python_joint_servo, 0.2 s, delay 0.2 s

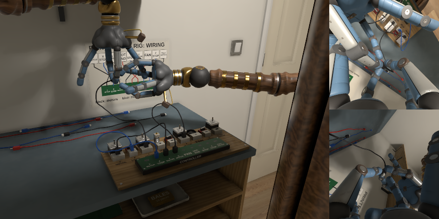R joints 58 40 -105 107 118 -17 -79, 621 130 238, 32 95 0, 0 0 100, 24, tips 0 -22 179, 146 0 158, 0 21 178, -146 0 158. L joints 45 76 -88 111 77 -97 65, 628 161 244, -1 0 -100, -100 1 1, 9, tips 0 13 178, 116 0 177, 0 -15 179, -116 0 177. Torso joints 484. Base. Camera -176 386 451, 82 -44 -37, -47 -88 1
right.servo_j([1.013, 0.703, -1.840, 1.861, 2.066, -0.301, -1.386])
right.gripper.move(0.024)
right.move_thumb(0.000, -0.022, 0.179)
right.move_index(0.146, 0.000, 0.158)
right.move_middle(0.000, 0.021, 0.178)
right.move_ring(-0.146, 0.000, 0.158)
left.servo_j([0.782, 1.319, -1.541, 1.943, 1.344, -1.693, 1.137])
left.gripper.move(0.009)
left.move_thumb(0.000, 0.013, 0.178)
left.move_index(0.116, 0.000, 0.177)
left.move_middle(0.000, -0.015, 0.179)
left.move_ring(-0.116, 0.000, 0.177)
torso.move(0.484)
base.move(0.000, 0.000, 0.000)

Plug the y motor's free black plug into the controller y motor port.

right.servo_j([0.965, 0.710, -1.824, 1.849, 2.054, -0.263, -1.365])
right.move_thumb(0.000, -0.022, 0.178)
right.move_middle(0.000, 0.022, 0.178)
left.servo_j([0.783, 1.319, -1.540, 1.944, 1.345, -1.693, 1.137])
left.gripper.move(0.000)
left.move_thumb(0.000, -0.004, 0.167)
left.move_middle(-0.001, 0.012, 0.161)
